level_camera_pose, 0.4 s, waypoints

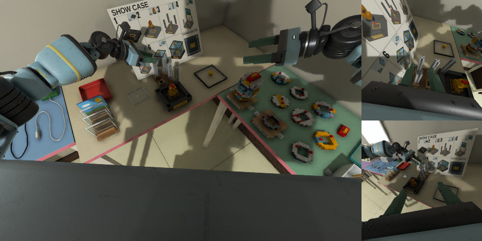R 224 274 413, -83 41 37, 41 0 91, 80. L -131 398 554, 71 54 45, 53 0 -85, 34. Base. Head 3 60. Camera 525, 0 87 50, 100 0 0
R556568353417541537541500591080 L467599389571554545553500415034 B500500500 E500500

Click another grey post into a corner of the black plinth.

R556569353416541537541500591080 L469610390 E501500
